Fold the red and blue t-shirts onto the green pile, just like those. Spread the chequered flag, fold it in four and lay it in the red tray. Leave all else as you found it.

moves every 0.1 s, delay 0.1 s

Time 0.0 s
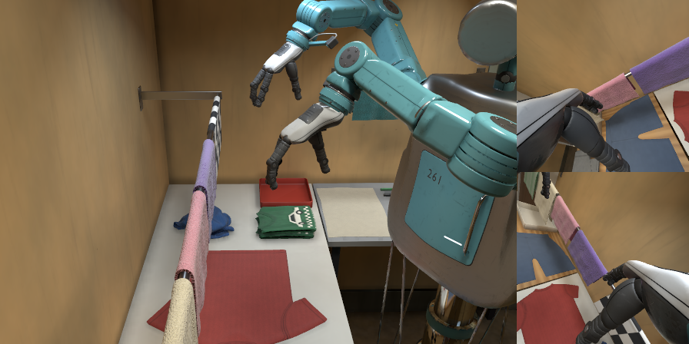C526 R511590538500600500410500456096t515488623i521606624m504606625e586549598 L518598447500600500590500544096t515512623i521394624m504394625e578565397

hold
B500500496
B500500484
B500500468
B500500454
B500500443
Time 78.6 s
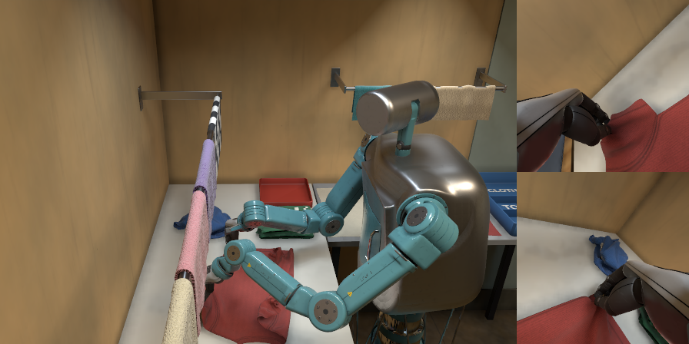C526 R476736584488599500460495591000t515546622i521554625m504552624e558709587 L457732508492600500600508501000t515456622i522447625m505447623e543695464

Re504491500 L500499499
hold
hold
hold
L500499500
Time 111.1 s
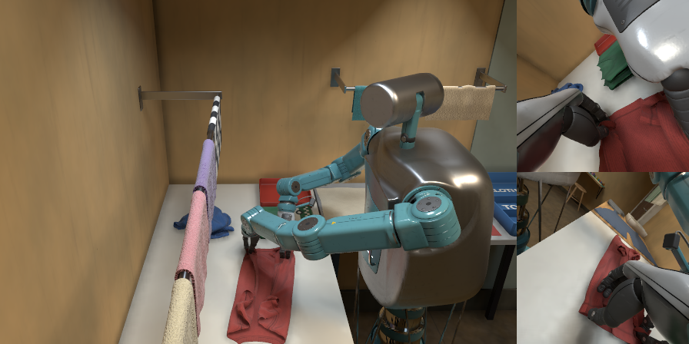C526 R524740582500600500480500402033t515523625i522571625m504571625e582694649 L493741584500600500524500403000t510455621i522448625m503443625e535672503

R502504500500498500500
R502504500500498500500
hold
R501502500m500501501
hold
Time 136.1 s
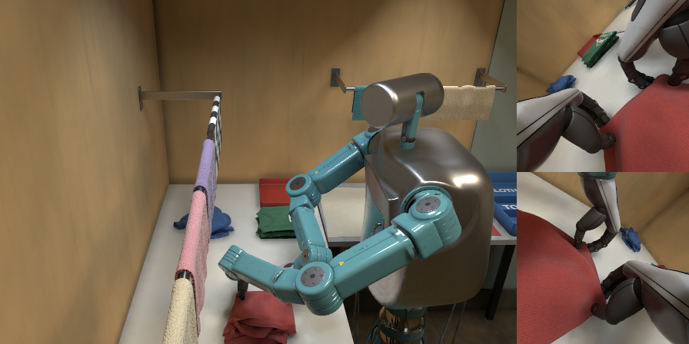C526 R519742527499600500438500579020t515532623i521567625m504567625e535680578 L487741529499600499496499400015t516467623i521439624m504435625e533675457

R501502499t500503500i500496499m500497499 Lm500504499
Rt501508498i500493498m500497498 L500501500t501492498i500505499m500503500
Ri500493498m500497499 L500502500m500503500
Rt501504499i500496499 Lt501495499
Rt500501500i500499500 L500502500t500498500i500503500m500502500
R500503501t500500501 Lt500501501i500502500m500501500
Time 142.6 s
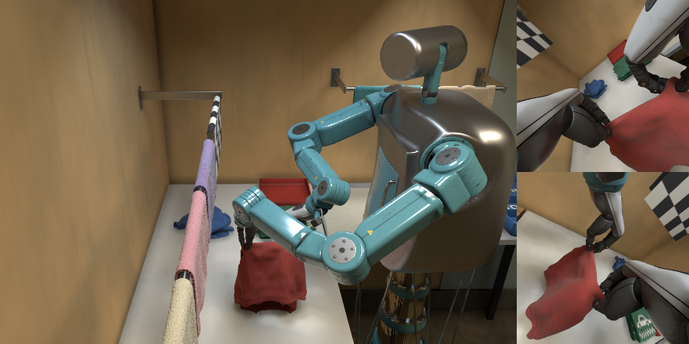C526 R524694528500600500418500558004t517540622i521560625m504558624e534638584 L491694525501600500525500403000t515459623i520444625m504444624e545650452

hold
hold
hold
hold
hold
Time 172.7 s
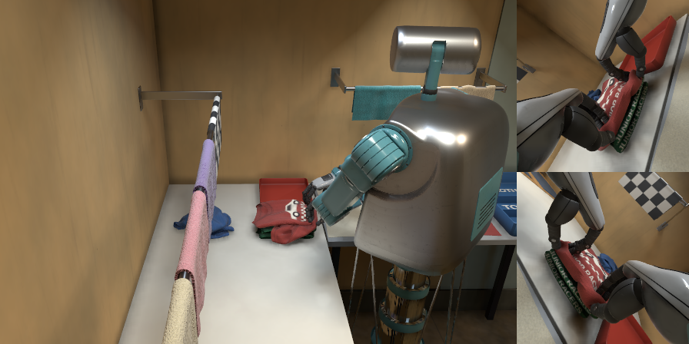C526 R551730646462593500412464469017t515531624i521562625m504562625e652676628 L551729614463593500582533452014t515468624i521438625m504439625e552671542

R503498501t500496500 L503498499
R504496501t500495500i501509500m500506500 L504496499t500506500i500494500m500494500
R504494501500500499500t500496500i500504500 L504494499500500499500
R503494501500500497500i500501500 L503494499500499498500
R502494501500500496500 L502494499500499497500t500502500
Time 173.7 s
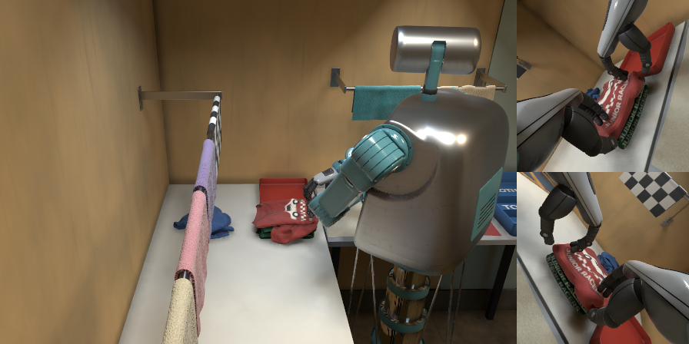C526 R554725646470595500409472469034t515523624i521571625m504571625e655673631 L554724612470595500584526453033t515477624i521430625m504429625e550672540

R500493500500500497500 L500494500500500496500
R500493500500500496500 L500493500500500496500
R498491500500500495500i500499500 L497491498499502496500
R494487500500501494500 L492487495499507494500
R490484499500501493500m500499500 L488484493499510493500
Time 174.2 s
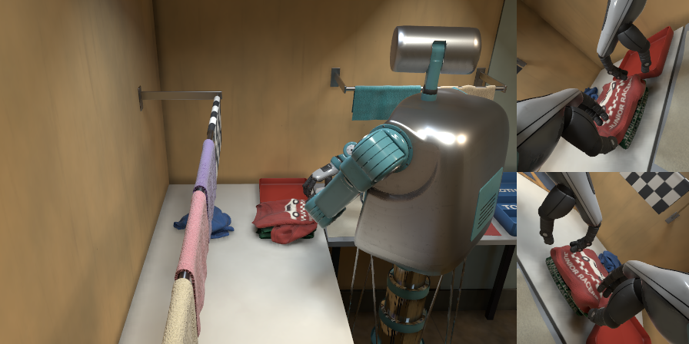C526 R553720646478598500407480470033t515523624i521571625m504571625e653671634 L553720612478598500584519449033t515477624i521430625m504429625e544671538

R488483497499501492500t500501500 L487483492499511493500
R487484498499502492500t501502500i500499500 L487484491498512493500t500499500m500501500e468493484
R487485498500502493500t501506499i500496499m500498499 L487485491498512492500t501495500i500502500m500502500
R486487496500501493500t500502500i500499500m500499500 L486487490498511492500t500499500i500499500m500501500
R485489496500501493500t500499500 L486489490499511493500t500496500i500502500m500502500
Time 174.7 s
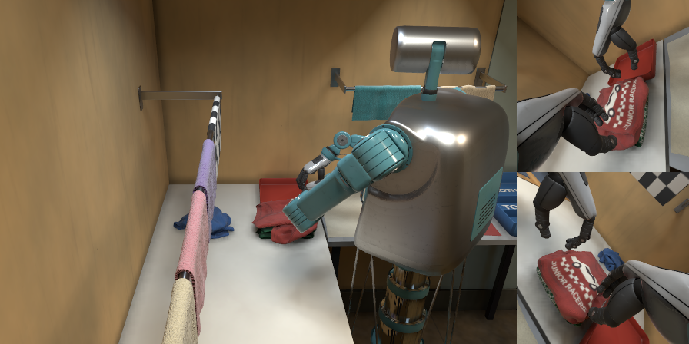C526 R547712645492600500404492472027t515526624i521568625m504569625e643668638 L547712607492600501573506432029t515474624i521430625m504430625e528668528

R485491496500501493500 L487491489499512494500t500502500i500501500m500501500
R485492496500501495500 L487493489499513495500m500500499
R484493495500501497500 L486495489499513496500m500499500
R483494494 L486496488499513498500
R483494493 L487496487500513500500
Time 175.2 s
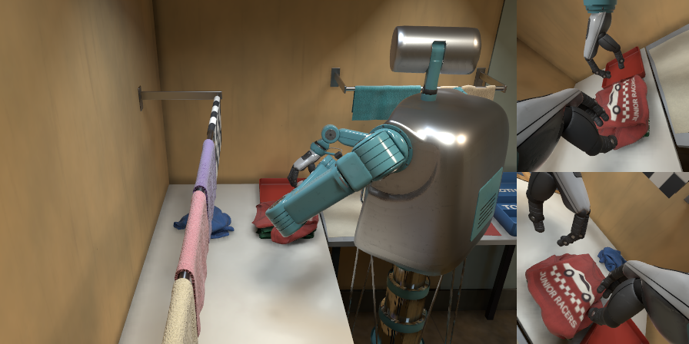C526 R540708643500600500403500474030t515524624i521569625m504569625e633666638 L541708602500600500558500418030t515476624i521431625m504431625e518665519

R482494492 L487496487500514500500
R481495491 L486497486500514500500
R480496491 L486498486500513499500e482484478
R482497491 L487499487500511499500
R484498492 L489499489500510500500
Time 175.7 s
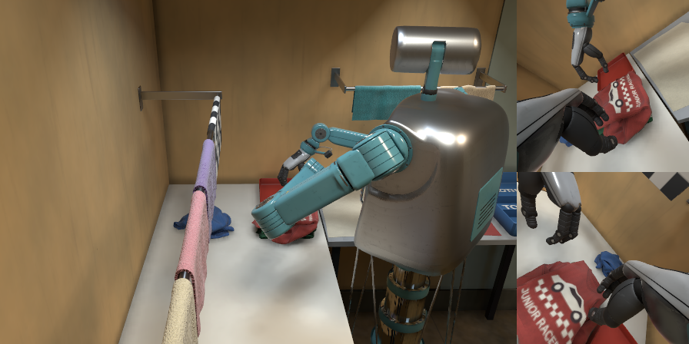C526 R530706639500600500403500474030t515524624i521569625m504569625e624665636 L533707595500600500537500407030t515476624i521431625m504430625e509659508

R488499494 L492500491500508500500
R491500496 L494500494500506500500
R495500498 L497500496
R498500499
hold
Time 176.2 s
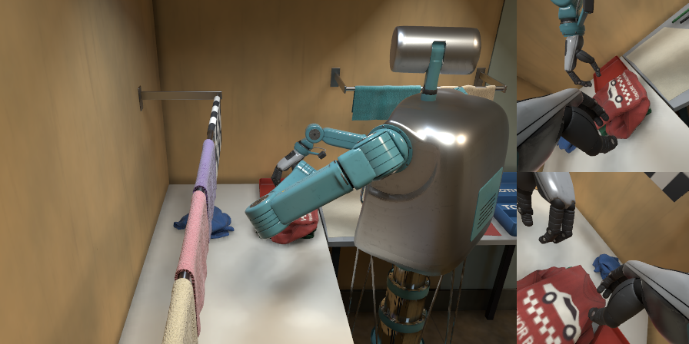C526 R525705636500600500403500474030t515524624i521569625m504569625e618664634 L530706591499600500526500403030t515476624i521431625m504430625e505654501

hold
R498503499500501500500i500501500 L499499498
R495506498t500499500i500502500m500502500 L498498496
R491510496500502500500 L497496492
R488512495500504500500t500497500i500503500m500503500 L497495489500499500500
R486516494500505500500 L496494485
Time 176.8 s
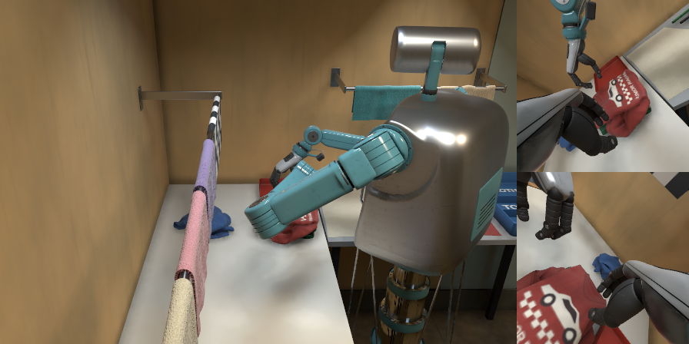C526 R523708636500600500403500476033t515523624i521571625m504571625e616664633 L529706589500600500526500404030t515476624i521431625m504430625e504654499

R484519493500505500500t500497500i500503500m500503500 L495492482499498500500
R483520493500506500500t500497500i500503500m500503500 L494492480
R484519494500506500500t500497500 L494492479500498500500
R488518495501506500500t500496500i500503500m500503500 L494493478
R492516496501506500500 L494494477500499500500
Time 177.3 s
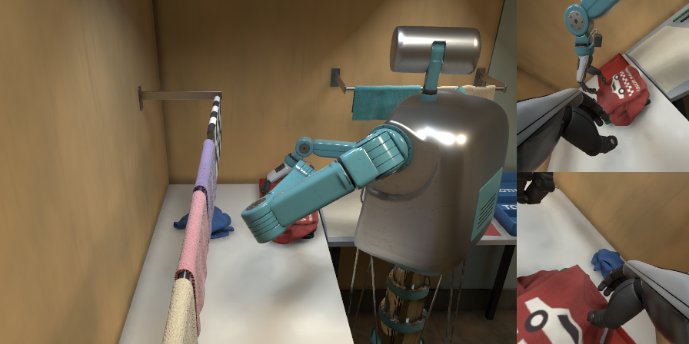C526 R515717632500600499401500485041t515519624i521575625m504575625e609664626 L527702580500600500529500404030t515476624i521431625m504430625e503650490

R495514497500504500500 L494496477500499499500
R496513499500502501500 L495497477500498499500
R497512499 L495497477
R498511500 L495496476499499500500
R499510500 L495497475
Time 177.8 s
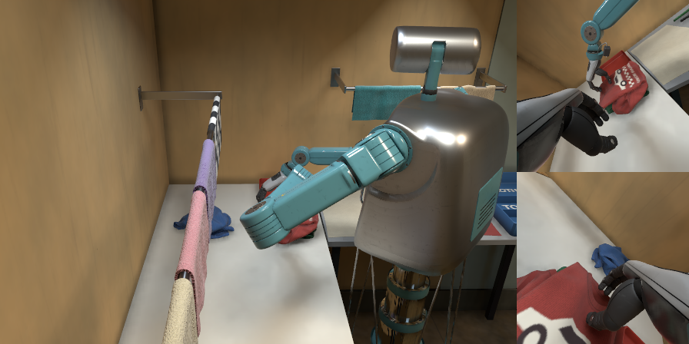C526 R512725631500600500400500491046t515516624i521577625m504577625e605664622 L524699568500600500532500405030t515476624i521431625m504430625e503645477

R498509499 L495498475500499500500
R499509499 L495498475
R499507500 L496498476500499500500
R499505500 L496499479
R499504500 L497499483
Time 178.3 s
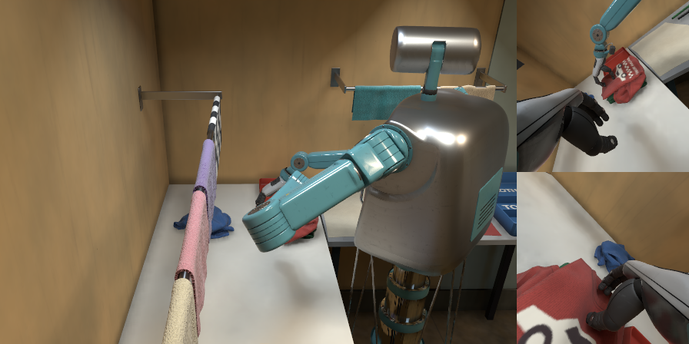C526 R512729631500600500400500491046t515516624i521577625m504577625e603664620 L521698555500600500533500406030t515476624i521431625m504430625e505637464

L498500487499499500500
R500502500 L499500492
L499500496
Rt501501501
Rt501502501
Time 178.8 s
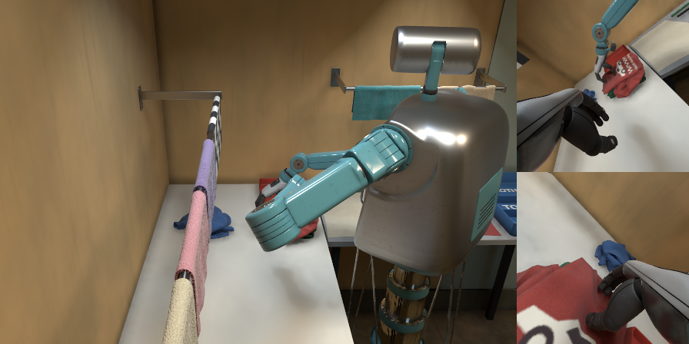C526 R511730631500600500400500491047t515515624i521577625m504577625e602663620 L520698549500600499534499406030t515476624i521431625m504430625e506633458

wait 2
Rt501504500i500499500m500498500
Rt500504499m500499500
Rt501509499i500496500m500498500
Rt500502499i500500501m501500500
Rt500505500i500497500m500498500
Rt501509498i500494499m500496499
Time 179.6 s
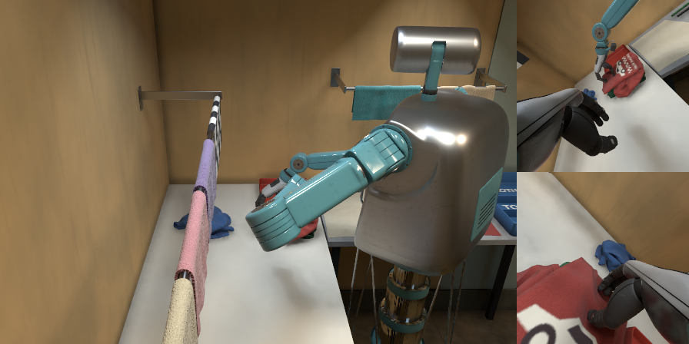C526 R511730631500600500400500491040t515520624i521575626m504575625e602663620 L520698549500600499534499406030t515476624i521431625m504430625e506633458

Rt501510498
Rt501514497i500491498m500494499
hold
Rt500508499i500494499m500495500
Rt500506499i500496500m500496500
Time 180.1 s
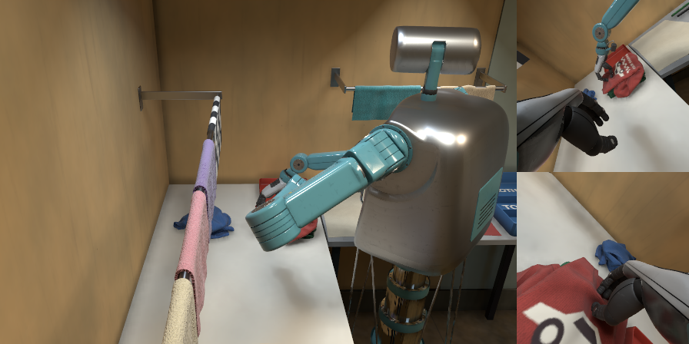C526 R511731631500600500400500491017t516534622i521564623m504568624e602663620 L520698549500600499534499406030t515476624i521431625m504430625e506633458

Rt500506499i500496500m500496500
Rt501506499i500495499m500496499
Rm500496499
Rt500504499i500496499m500496499
Rt500504499m500497500
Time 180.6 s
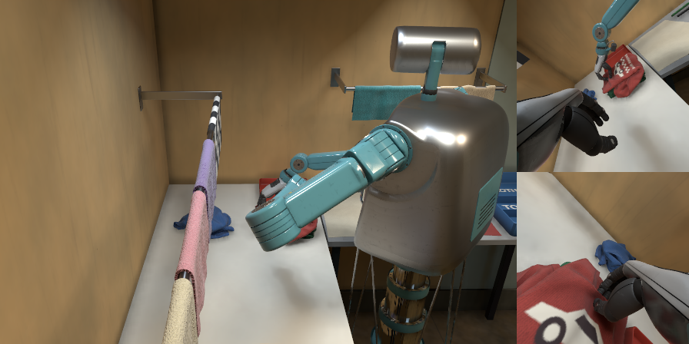C526 R511731631500600500400500491005t516541621i521559623m504562623e602663620 L520698549500600499534499406030t515476624i521431625m504430625e506633458

Ri500497500m500497500
Rt500505499i500496500
Rm500497500
Rt500506499i499495499
Rt500507498i499494498m500496499
hold
Rt500508497i500493498m500496499
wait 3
Rm501496499
hold
R501498500t500509497
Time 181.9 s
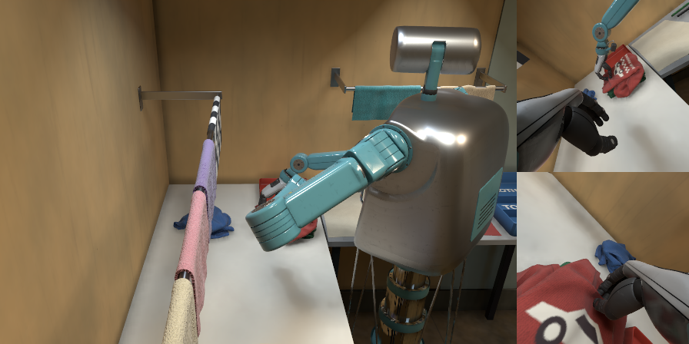C526 R511731631500600500400500491001t516541622i521557624m504558625e602663620 L520698549500600499534499406030t515476624i521431625m504430625e506633458

R502495500500501500500i499493497
R504491500
R505487500500501501500
R507483500500502502500
R508480500500502502500
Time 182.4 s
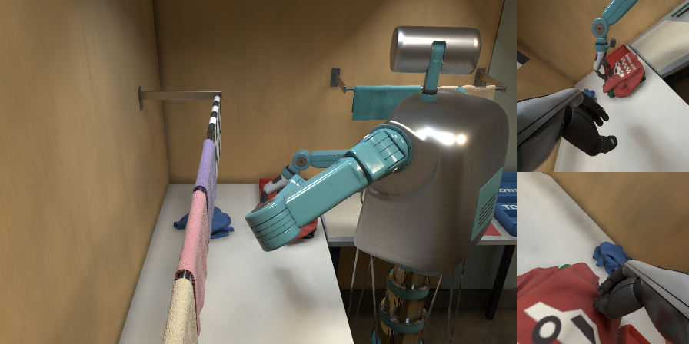C526 R513726631499600500400499493001t516541622i520557624m505557625e606665622 L520698549500600499534499406030t515476624i521431625m504430625e506633458

R510478500500502502500
R510478500499502502500
R511479499499503502500
R512479499500503502500t501509497e518504509
R514479499500502502500
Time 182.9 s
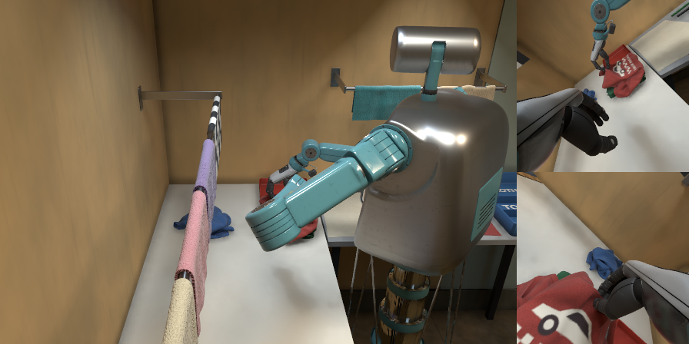C526 R518715631495600500400495498001t516541622i520557624m505557625e615669625 L520698549500600499534499406030t515476624i521431625m504430625e506633458

R514479499500502502500
R513478499500502502500
R513479498500502502500i500492497
R512479499500502503500m500496498
R511479498499503503500
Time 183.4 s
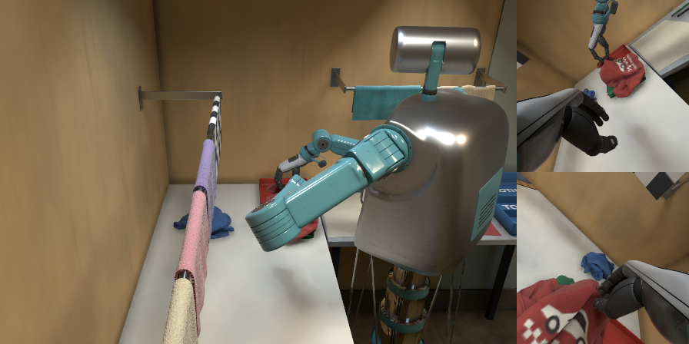C526 R525703630490600501400490501001t516542622i520558624m505557625e624671629 L520698549500600499534499406030t515476624i521431625m504430625e506633458

R510478498499503502500
R508478498500502502500
R506478498500502502500
R504477498500502502500
R504476498500502501500
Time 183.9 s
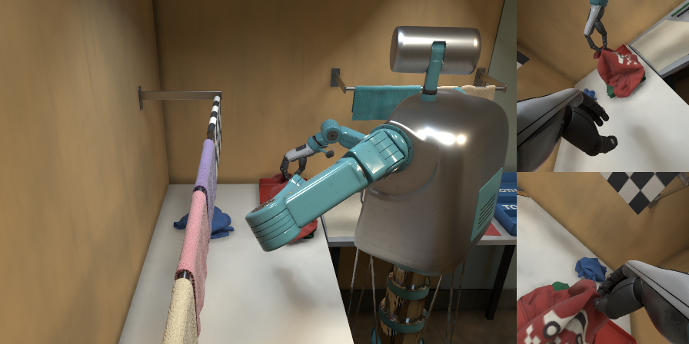C526 R529692629486599501401486506001t516542622i521558624m504557625e628671631 L520698549500600499534499406030t515476624i521431625m504430625e506633458

R503476498500502501500
R503477497500502502500
R503477496500502502500
R503476497500502501500
R502475497500502501500
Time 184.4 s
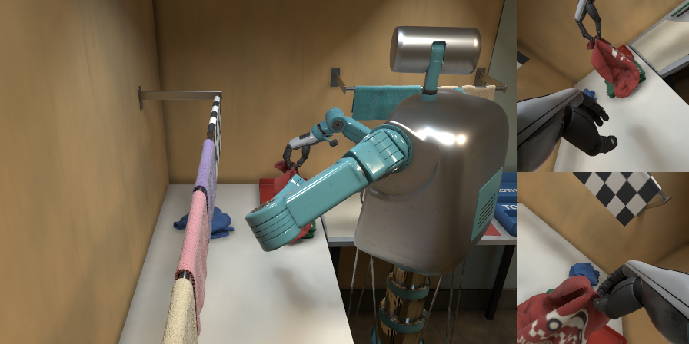C526 R531680627483598502402483510001t516542622i521558624m504557625e627669632 L520698549500600499534499406030t515476624i521431625m504430625e506633458

R501476496500502502500
R501478496500502502500
R501481497500502501500
R501484498500502501500
R500488498
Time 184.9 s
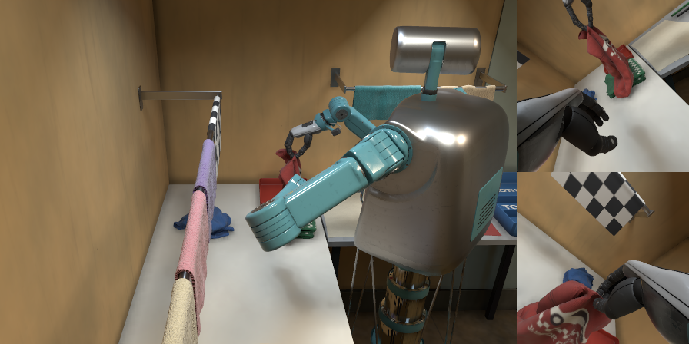C526 R532667626480598502403480514001t516542622i521558624m504557625e623667634 L520698549500600499534499406030t515476624i521431625m504430625e506633458

R500492498
R500496499
hold
hold
hold
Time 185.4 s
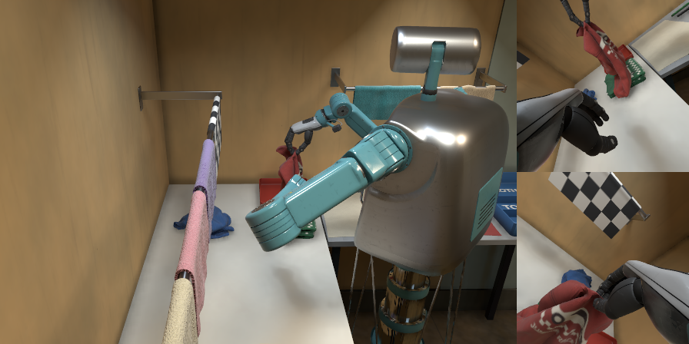C526 R532665625480598503403480514001t516542622i521558624m504557625e622666634 L520698549500600499534499406030t515476624i521431625m504430625e506633458

hold
R500496500e501496500 L500496500e501496499
R500489500e501489499 L500490500e503492498
R501481500e502481499 L500482500e505487497
R501476499e501476499 L501477500e506484496
R500472500e500473500 L500472500e505481496
R500473500e500474500 L500473500e504480497
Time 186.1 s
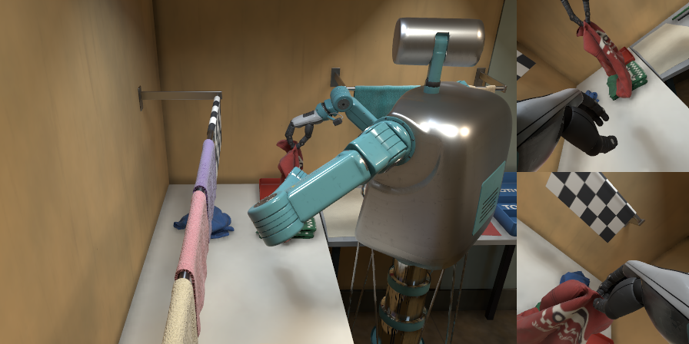C526 R532658625480598503403480514001t516542622i521558624m504557625e622659634 L520691549500600499534499406030t515476624i521431625m504430625e508628457

R500475500e500476499 L500475500e504481497
R500478500e501477499 L500478500e504482498
R500479500e502478499 L500479500e504482498
R500479500e502478499 L500478500e504482498
R500479500e501478499 L500479500e504482498
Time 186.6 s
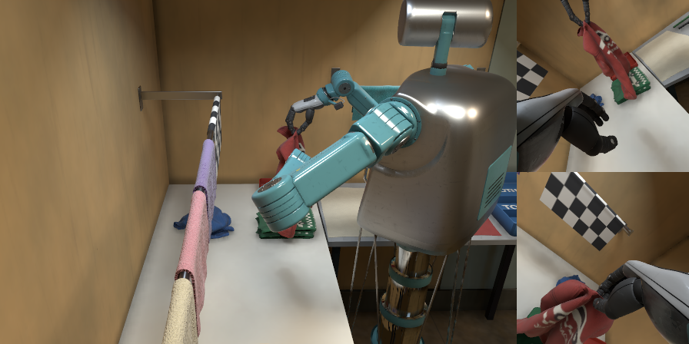C526 R532644625480598503403480514001t516542622i521558624m505557625e622643633 L520676549500600499534499406030t515476624i521431625m504430625e510616456

R500478500e501478499 L500479500e504483498
R500478500e501478499 L500479500e504483498
R500481500e502479499 L500481501e505485499
R500487500e504482498 L500487501e505488499
Re503491499 Le505496498
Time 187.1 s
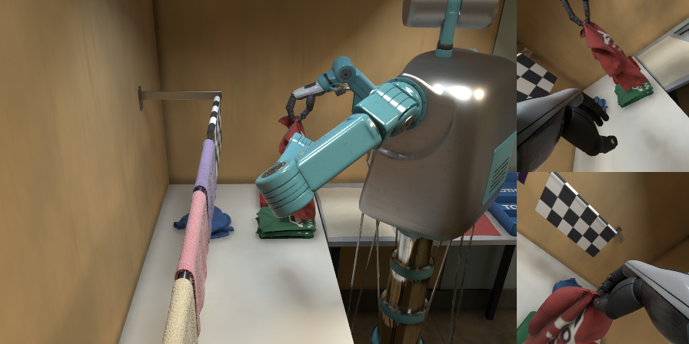C526 R532634625480598502403480514001t516542622i521558624m504557625e623634633 L520667549500600499534499406030t515476624i521431625m504430625e512609455

hold
L500500500
hold
hold
hold
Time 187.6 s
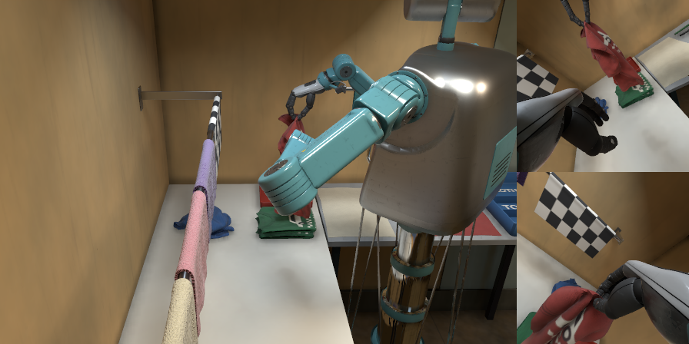C526 R532633625480598502403480514001t516542622i521558624m505557625e623632632 L520665549500600499534499406030t515476624i521431625m504430625e513608455

hold
R500499497500498500500
R502499493500495500500
R504499488500492500500
R506499485500490501500
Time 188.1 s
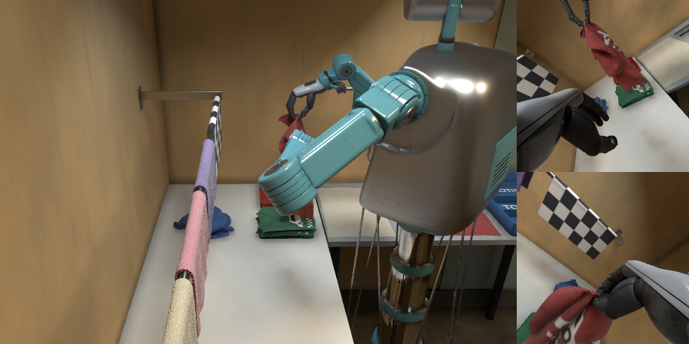C526 R532633624480598502403480511001t516542622i521558624m504557625e623632632 L520665549500600499534499406030t515476624i521431625m504430625e513608455

R506498482500488501500
R506498481500487500500
R506498481500486500500
R507498481500486500500
R507498482500487500500
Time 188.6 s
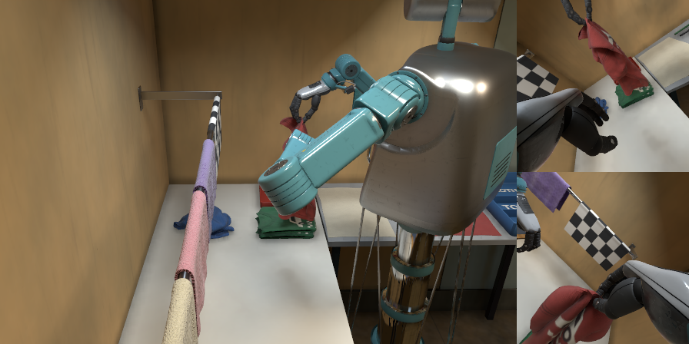C526 R535632615479598498403479489001t516542622i521558624m504557624e625632633 L520665549500600499534499406030t515476624i521431625m504430625e513608455

R506498483500488500500
R504499487500490500500
R503499491500493500500
hold
hold
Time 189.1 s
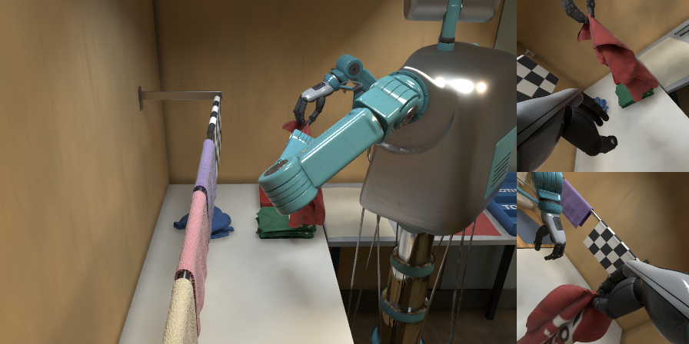C526 R538631607480598495407479471001t517542622i521558624m504557624e625631634 L520665549500600499534499406030t515476624i521431625m504430625e513608455

R500500500
hold
hold
hold
B500500505
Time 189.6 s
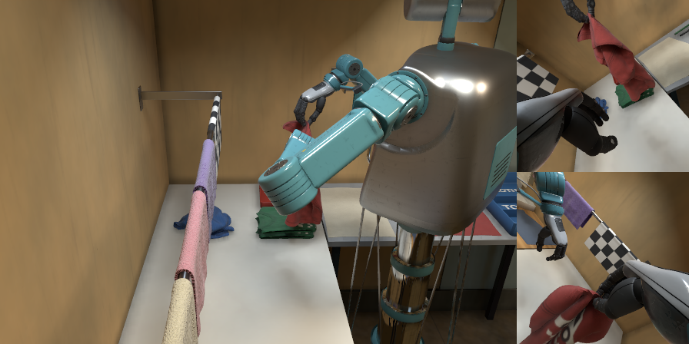C526 R538631606480598494407479470001t517542622i521558624m504557624e625631634 L520665549500600499534499406030t515476624i521431625m504430625e513608455

B500500515
B500500527
B500500538
B500500549
B500500558
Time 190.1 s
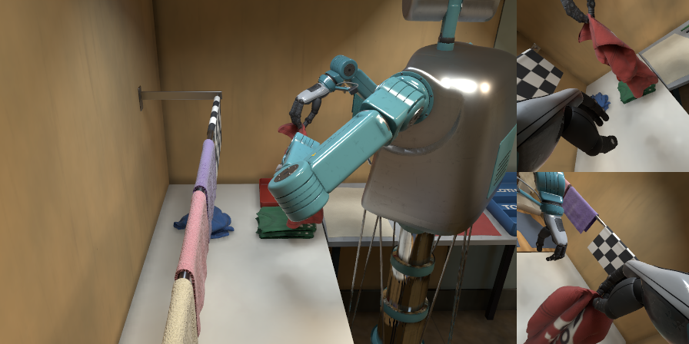C526 R532631599480598492410479462001t517542622i521558624m504557624e614631634 L519665540500600499543499410030t515476624i521431625m504430625e523608444

B500500565
B500500571
B500500575
B500500577
B500500577
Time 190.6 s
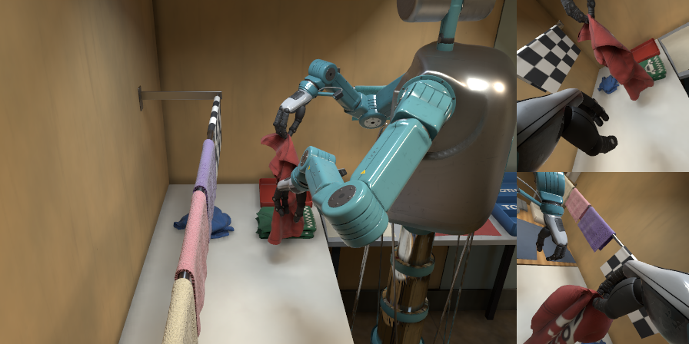C526 R519631578483598488421479442000t517542622i521558624m505557624e593631632 L521665518500600499562499422030t515476624i521431625m504430625e545608427

B500500574
B500500570
B500500564
B500500557
B500500548
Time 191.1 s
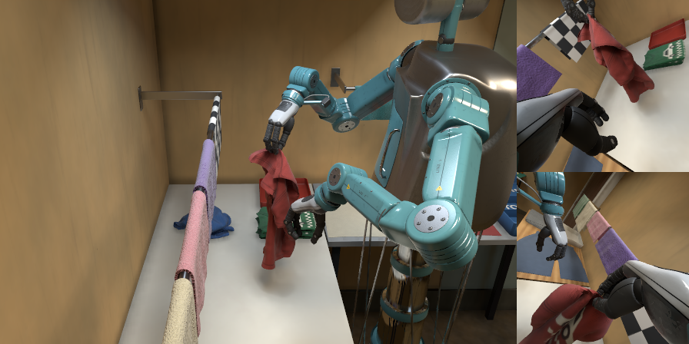C526 R511631550487598484440479423000t517542623i521558624m505556624e568631622 L530665493500600500581500442030t515476624i521431625m504430625e577608412

B500500537
B500500525
B500500513
hold
hold
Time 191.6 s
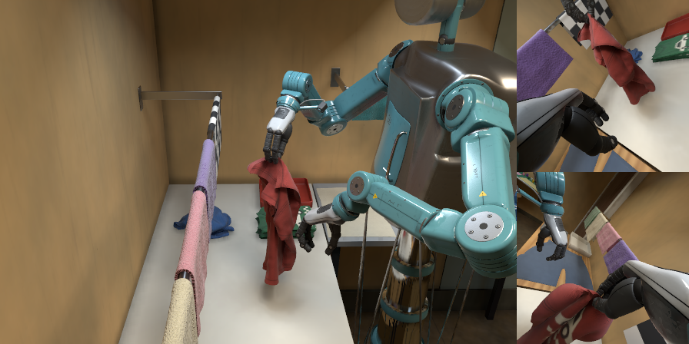C526 R511631537489598482450479416000t517542623i521558624m505556624e558631616 L536665483500600500588499452030t515476624i521431625m504430625e593608408

hold
hold
hold
hold
hold
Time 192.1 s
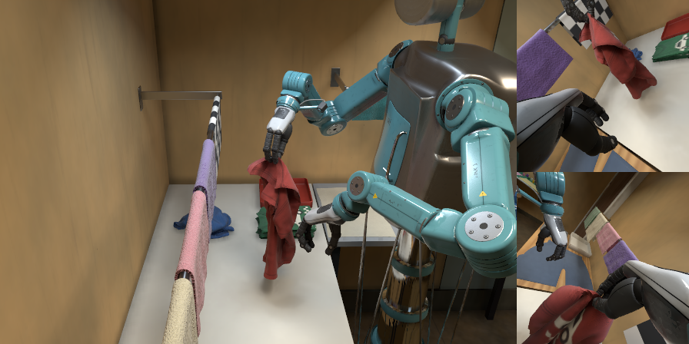C526 R511631537489598482450479416000t517542623i521558624m505556624e558631616 L536665483500600500588499452030t515476624i521431625m504430625e593608408

hold
hold
hold
hold
hold
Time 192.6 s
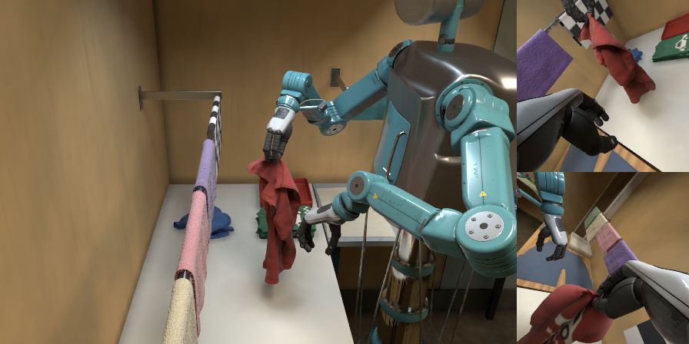C526 R511631537489598482450479416000t517542623i521558624m505556624e558631616 L536665483500600500588499452030t515476624i521431625m504430625e593608408

hold
hold
hold
hold
hold
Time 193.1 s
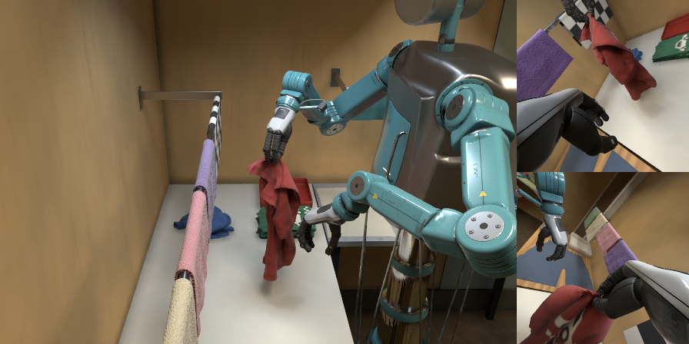C526 R511631537489598482450479416000t517542623i521558624m505556624e558631616 L536665483500600500588499452030t515476624i521431625m504430625e593608408

hold
hold
hold
hold
hold
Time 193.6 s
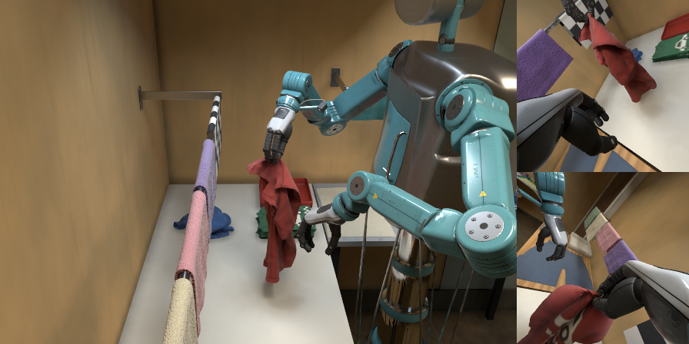C526 R511631537489598482450479416000t517542623i521558624m505556624e558631616 L536665483500600500588499452030t515476624i521431625m504430625e593608408

hold
hold
hold
hold
hold
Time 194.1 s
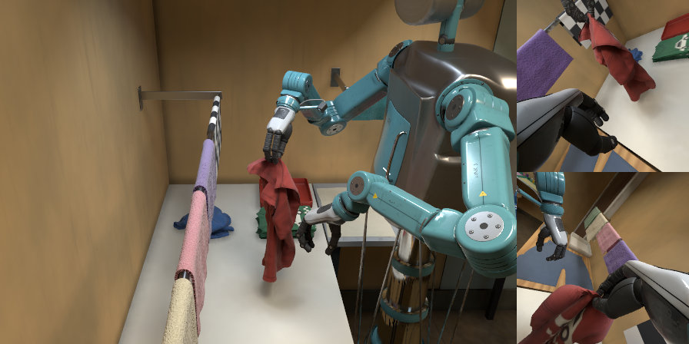C526 R511631537489598482450479416000t517542623i521558624m505556624e558631616 L536665483500600500588499452030t515476624i521431625m504430625e593608408

hold
hold
hold
hold
hold
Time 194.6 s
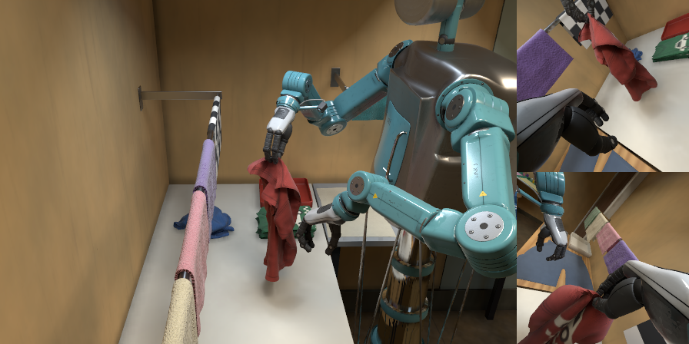C526 R511631537489598482450479416000t517542623i521558624m505556624e558631616 L536665483500600500588499452030t515476624i521431625m504430625e593608408

hold
hold
hold
hold
hold
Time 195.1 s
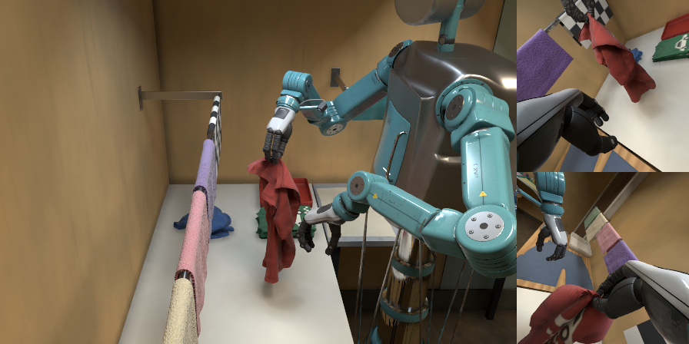C526 R511631537489598482450479416000t517542623i521558624m505556624e558631616 L536665483500600500588499452030t515476624i521431625m504430625e593608408

hold
hold
hold
hold
R500500494500499500500 L500499496500501500500
